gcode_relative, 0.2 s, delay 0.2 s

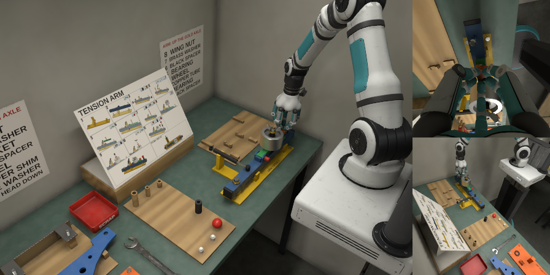R 439 -297 140, 0 7 -100, -46 89 6, 18, tips 0 -17 147, 16 -6 146, 10 14 146, -10 14 147, -17 -5 147. Base. Camera -17 802 953, 49 -62 -61, -78 -63 2

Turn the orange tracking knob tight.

G91 G1 X0.2 Y-0.1 Z-0.8 A0.0 B0.0 C0.0 S18.4
